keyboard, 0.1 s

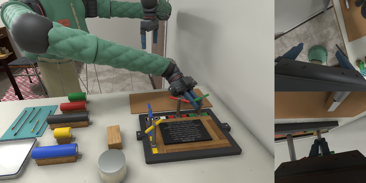R 221 391 534, 48 44 -76, 84 0 54, 12. L 58 247 902, 0 100 0, -55 0 -84, 110. Camera 432, -2 52 86, 100 4 0

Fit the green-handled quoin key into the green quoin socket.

R> f1 s1 z22
